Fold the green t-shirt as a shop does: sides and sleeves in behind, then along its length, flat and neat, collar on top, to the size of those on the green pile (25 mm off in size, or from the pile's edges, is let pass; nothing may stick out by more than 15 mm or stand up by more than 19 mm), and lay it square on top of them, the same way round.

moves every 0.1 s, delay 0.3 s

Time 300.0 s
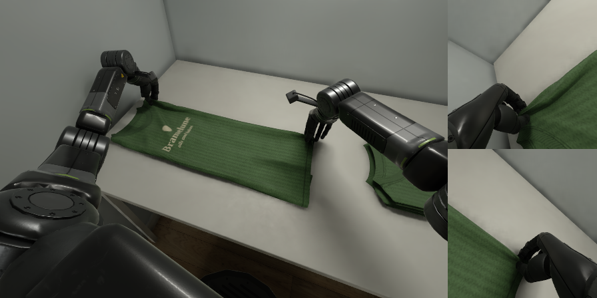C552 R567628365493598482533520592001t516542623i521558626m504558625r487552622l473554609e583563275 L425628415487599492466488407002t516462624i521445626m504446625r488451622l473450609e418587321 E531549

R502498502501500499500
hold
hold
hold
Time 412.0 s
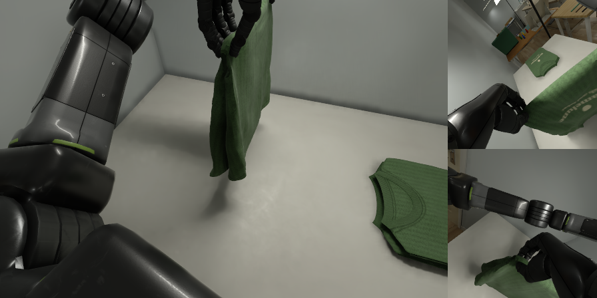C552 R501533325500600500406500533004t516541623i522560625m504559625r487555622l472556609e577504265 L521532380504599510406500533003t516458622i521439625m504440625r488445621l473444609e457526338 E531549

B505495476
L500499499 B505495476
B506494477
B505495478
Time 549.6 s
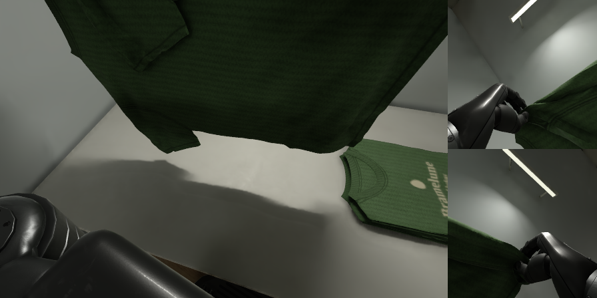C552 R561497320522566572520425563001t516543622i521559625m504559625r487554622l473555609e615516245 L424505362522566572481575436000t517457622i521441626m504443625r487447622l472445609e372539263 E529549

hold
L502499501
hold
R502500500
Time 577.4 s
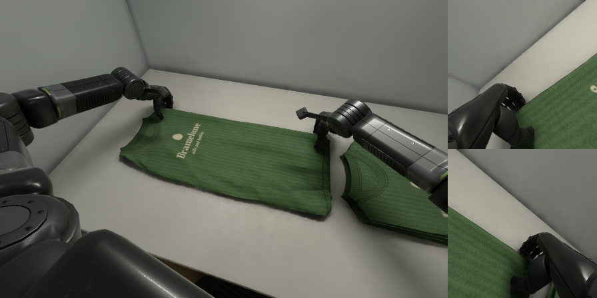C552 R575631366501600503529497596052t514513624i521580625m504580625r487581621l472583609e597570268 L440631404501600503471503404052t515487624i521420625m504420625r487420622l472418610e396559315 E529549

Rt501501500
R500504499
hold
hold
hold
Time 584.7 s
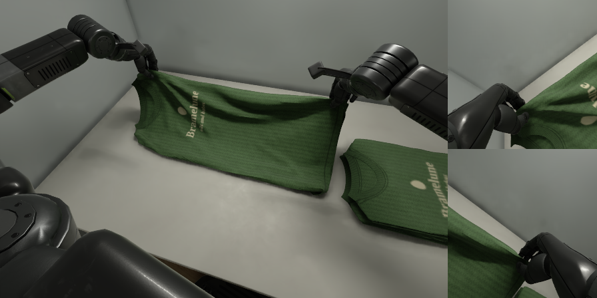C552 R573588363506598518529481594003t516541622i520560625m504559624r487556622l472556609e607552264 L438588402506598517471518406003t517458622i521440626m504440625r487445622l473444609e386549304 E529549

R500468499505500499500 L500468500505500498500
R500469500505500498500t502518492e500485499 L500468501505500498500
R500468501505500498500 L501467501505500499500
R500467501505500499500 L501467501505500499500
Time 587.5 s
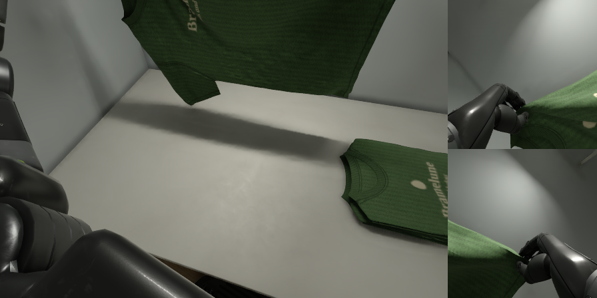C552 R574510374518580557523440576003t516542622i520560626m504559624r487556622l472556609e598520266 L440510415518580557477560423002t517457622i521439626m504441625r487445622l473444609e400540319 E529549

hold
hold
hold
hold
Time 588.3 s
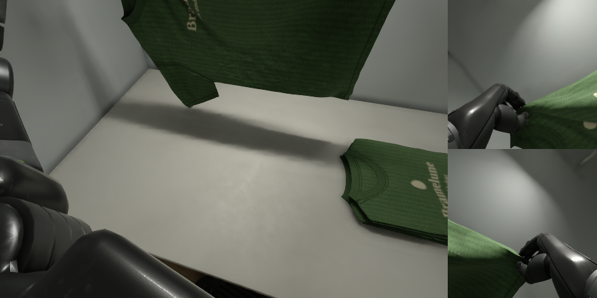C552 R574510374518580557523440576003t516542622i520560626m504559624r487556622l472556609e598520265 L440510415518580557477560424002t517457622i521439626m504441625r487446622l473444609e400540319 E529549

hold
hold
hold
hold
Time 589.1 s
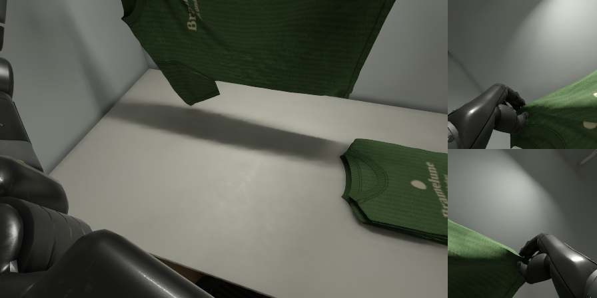C552 R574510374518580557523440576003t516542622i520560626m504559624r487556622l472556609e598520265 L440510415518580557477560424002t517457622i521439626m504441625r487446622l473444609e400540319 E529549

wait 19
R501501498 L500501498
R501505498499500500500 L500504498499500501500
R501510497498500501500 L499507498498500501500
R501512496 L499509497498500501500
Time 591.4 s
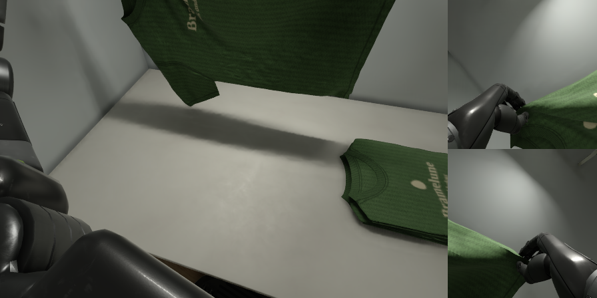C552 R574510374518580557523440576003t516542622i520560626m504559624r487556622l472556609e598520265 L440510415518580558477560424002t517457622i521439626m504441625r487446622l473444609e400540319 E529549

R501515494498500501500 L498513495498500501500
R500518492497500501500 L497514493498500501500
R498519490497500501500 L496515491497500501500
R498518489496500502500 L496515489496500501500
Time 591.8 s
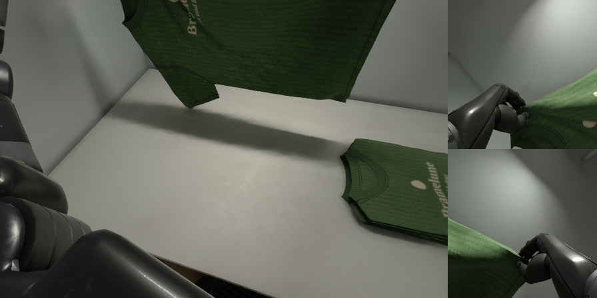C552 R574515373518581556524442578003t516542622i520560626m504559624r487556622l472556609e600523265 L440514414517582555476558422002t517457622i521439626m504441625r487446622l473444609e398541317 E529549

R497516486496500502500e507503495 L496515486495500501500
R496516483496500502500 L495514483495500501500
R495515480496500501500 L494513480496500501500
R494516478495500501500 L494514478496500502500
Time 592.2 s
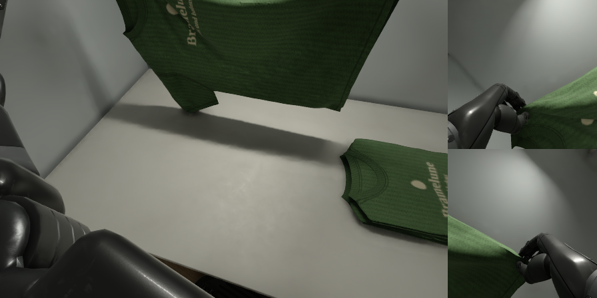C552 R573523370516584551525446580003t516542622i520560626m504559624r487556622l472556609e603526264 L438521411515584551475554419002t517457622i521439626m504441625r487446622l473444609e394543314 E529549

R494514478495500501500 L494513478496500502500m501507498
R494515478495500502500 L494514478495500501500
R495515479495500502500 L494513479495500501500
R495515480495500502500 L494514480495500501500i499516494m500507497l500501500
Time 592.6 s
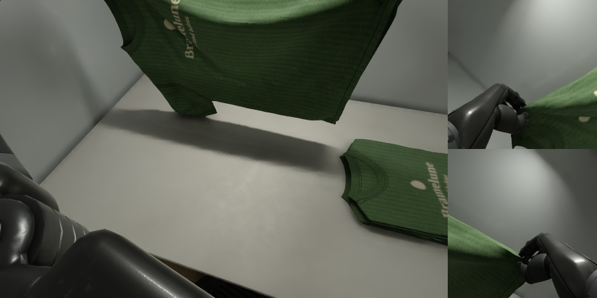C552 R571530362515587546526451583003t516542622i520560626m504559624r487556622l472556609e607528261 L435528404514587546474548416002t517457622i521439626m504441625r487446622l473444609e389544307 E529549

R495514481495500501500 L495514481495500502500t501481492r500501499
R495514481495500501500e505501495 L495514481495500502500
R495514481495500502500e505499494 L495513481495500502500
R495514481494500502500e504501496 L495513481494500501500i500516494r500501500
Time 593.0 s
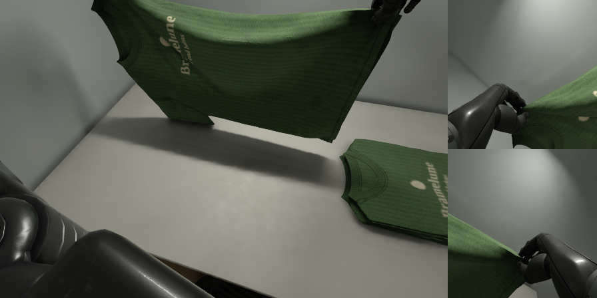C552 R569537354512591541527458586003t516542622i520560626m504559624r487556622l472556609e610530259 L433534396512591541474542413002t517458622i520440626m504441625r487446622l473444609e384545301 E529549

R496513481494500502500 L495513481494500501500
R495513482495500502500 L495513482495500502500
R495513482495500502500 L495513482495500502500
R495514481495500501500 L495513481495500502500
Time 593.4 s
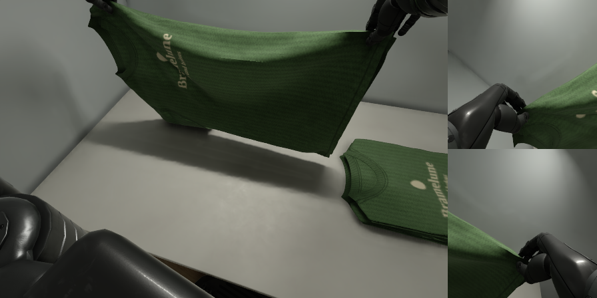C552 R566543347510594534528465589003t516542622i520560626m504559624r487556622l472556609e612531257 L431540388510594534473535410002t517458623i521440626m504441625r487447622l473445609e381545295 E529549

R496515481494500501500t502518492 L495514481494500501500
R496514481494500502500 L495513481494500501500m501507497
R495514481494500502500 L495513481494500502500l500501500
R495514481494500502500 L495513481495500502500i499516494e495501487
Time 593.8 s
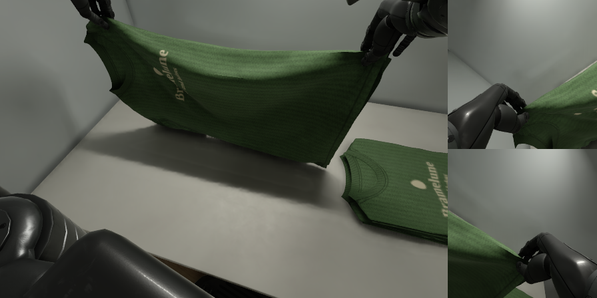C552 R564549339509596527528472592003t516542622i520560625m504559624r487556622l472556609e614532256 L428546381508596527472528408002t517458623i521440626m504441625r487447622l473445609e378544289 E529549

R495514481494500502500i500485495 L495514481494500502500
R495514481494500502500 L495513481494500502500
R495514481494500502500 L495513481494500502500
R495515481494500502500t502519492m501495498r500498500 L495514480494500502500
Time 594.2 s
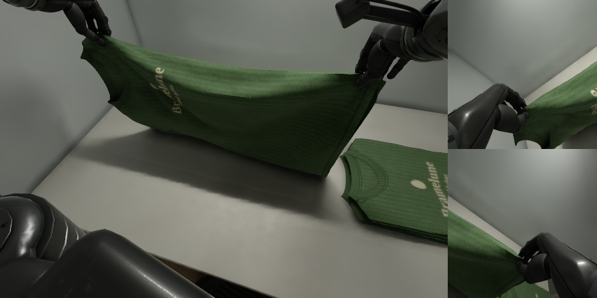C552 R562554333506598520529479593003t516542622i520560625m504559624r487556622l472556609e615534255 L426552374506598520472521406002t518458623i521440626m504441625r487447622l473445609e376544285 E529549

R495515481494499502500 L495514481494500502500t501480491
R495515481494500502500e502503498 L495513481494500502500
R496514481494500502500i499485494m500494498l500499500e501501498 L495513481494500502500m500507497
R496514481494500502500t501520491 L495514481494500502500
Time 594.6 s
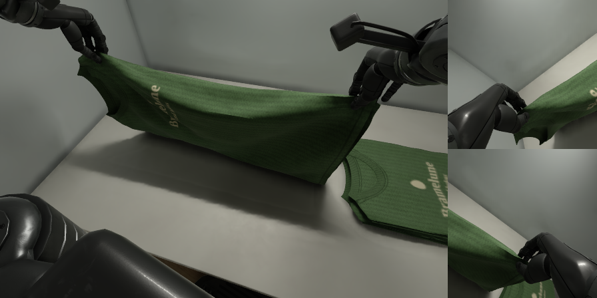C552 R559562324503599511529488595003t516541622i521559626m504558624r487556622l472556609e616537254 L424559366503599511471511405002t517458623i521440626m505442625r487447622l473446609e374544277 E529549

R496515481494500501500r501498499 L495514482494500501500
R495515482495500501500 L495514482495500501500
R495516482495500502500 L495514482495500502500
R496515482495500502500 L496514482495501502500
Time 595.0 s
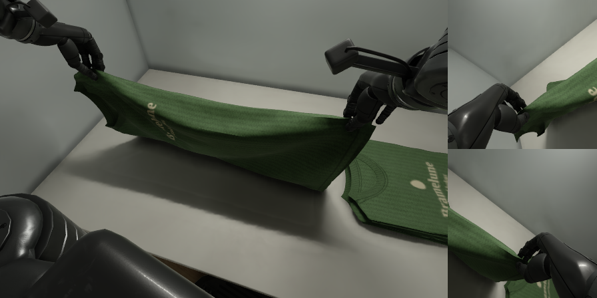C552 R557568317501600503529497596002t516541623i521559626m504558624r487555622l472555609e617539253 L421565358500600503471503404002t517458623i521440626m504442625r487447622l473446609e373543272 E529549

R497513484495500502500r500498500 L497512484496500501500e499502489
R497511488496500501500 L497510487496500501500
R498508491497500501500 L498507491497500501500
R499506493 L498505494
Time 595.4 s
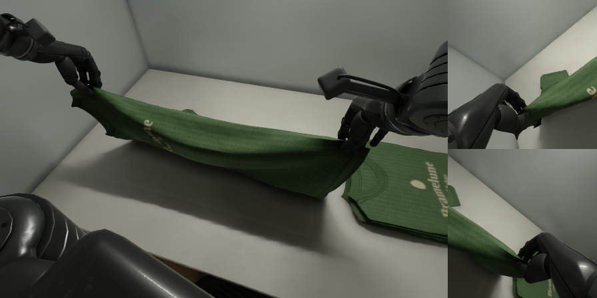C552 R555574309499600496529504596002t516541623i521559626m504558624r488555622l472555609e618542252 L419571351498600496471496405002t517458623i521440626m504442625r487447622l473446609e372543266 E529549

L500502496
R501500499499500500500
hold
hold
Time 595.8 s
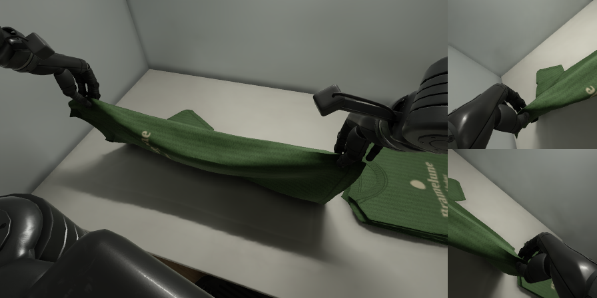C552 R554578306498600493529508595002t516541623i521559626m504558624r488554622l472555609e619543252 L418575347498600493471492405002t517458623i521440626m504442625r487447622l473446609e372543263 E529549

R501500500 L501499501499500500500
hold
hold
hold
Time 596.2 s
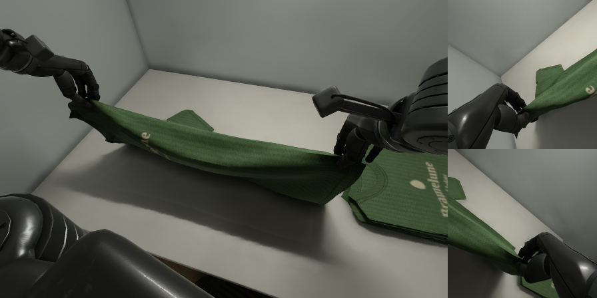C552 R554578306498600492529508595003t516541623i521559626m504558624r488554622l472555609e618543252 L418575347498600493471492405002t517458623i521440626m504442625r487447622l473446609e372543263 E529549

hold
R502500500
L502499500
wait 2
R501499500 L501499500
hold
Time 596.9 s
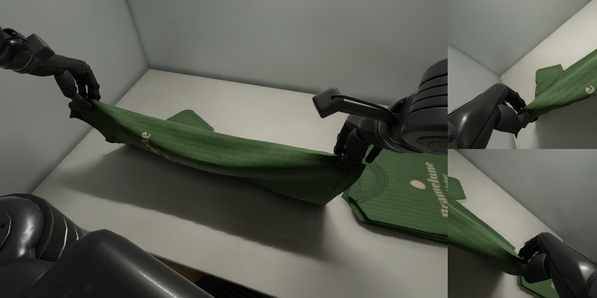C552 R554578306498600492529508595003t516541623i521559626m504558624r488554622l472555609e618543252 L418575347498600492471492405002t517458623i521440626m504442625r487447622l473446609e372543264 E529549

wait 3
R502500502 L502499503
R503500505501500500500 L503499507501500500500
R503500508 L504500511502500500500
R504501510502500500500 L505500515502500500500
R505502513503500499500 L507501519502500500500
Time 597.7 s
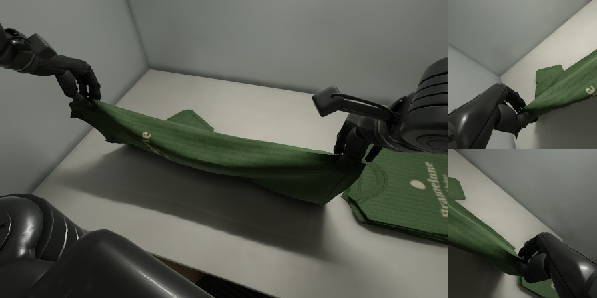C552 R554578307498600492529508595002t516541623i521559626m504558624r488554622l472555609e618543252 L419575349498600492471492405002t517458623i521440626m504442625r487447622l473446609e372543265 E529549

R506502516503500499500 L509502523503500499500
R507502518 L509504524503499499500
R507503519502500500500 L508504524503500500500
R507504519503500500500 L508505524502500500500
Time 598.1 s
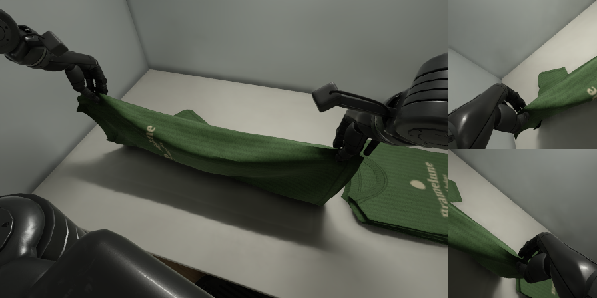C552 R556579312499600496529505595002t516541623i521559626m504558624r488554622l472555609e618544253 L421576356498600495470495405002t517458623i521440626m504442625r487447622l473446609e372543271 E529549

R507505520e498501503 L509505524502500500500
R508506521502500499500 L509507524502500499500
R508507521502500499500 L509508524503500499500
R508508521 L509509524
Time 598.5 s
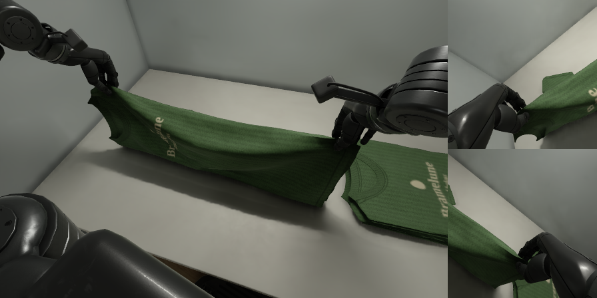C552 R558581320499600498529502596002t516541623i521559626m504558624r488554622l472555609e617546254 L424578366499600498471498404002t517458623i521440626m504442625r487447622l473446609e374543280 E529549

R508509521502500500500 L509509524502500500500
R508509522 L509510523502500500500
R507510521502500499500 L508511522
R507510520502500499500 L507511521502500500500
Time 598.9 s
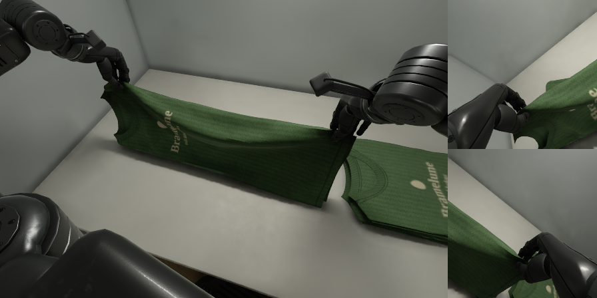C552 R561584329500600500529500596002t516541623i521559626m504558624r488554622l472555609e616548255 L427582376500600501471500404002t517458623i521440626m504442625r487447622l473446609e377544288 E529549

R507510519 L507511520
R507511519502500500500 L507512519502500499500
R507512518 L507512519
R506513517 L506513518
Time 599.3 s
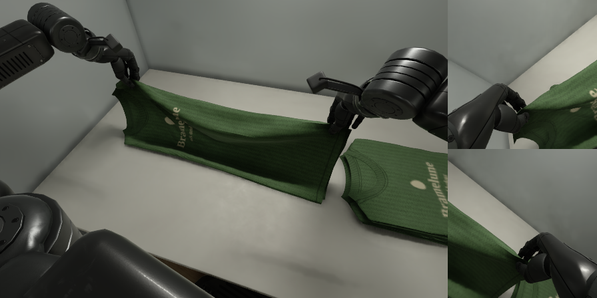C552 R564588338501600502529498596002t516541623i521559626m504558624r488554622l472555609e613550258 L430587385500600502470502404002t517458623i521440626m504442625r487447622l473446609e380546295 E529549

R506513517e493504507 L506514517
R506515516 L506515517
R506515516501500500500 L506515516
R504515513 L505514513
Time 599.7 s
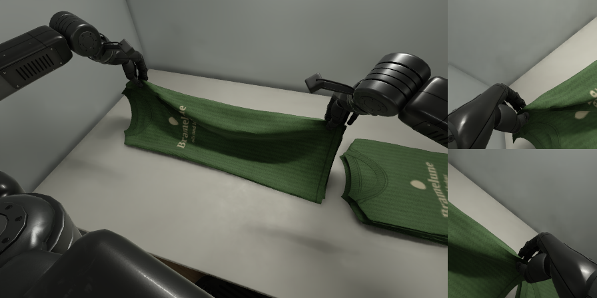C552 R566594346501600503529497596002t516541623i521559626m504558624r488554622l472555609e611553260 L432593393501600503470503405002t517458623i521440626m504442625r487447622l473446609e384548301 E529549

R504511511 L503512510
R503508507 L502508507
R502506505 L502505504
L501502502501499500500
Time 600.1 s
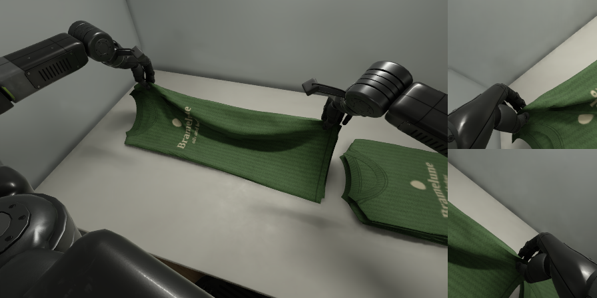C552 R568600351501600503529497596002t516541623i521559626m504558624r488554622l472555609e609556262 L434599399501600503470503405002t517458623i521440626m504442625r487447622l473446609e387549305 E529549

R501500500
hold
hold
hold
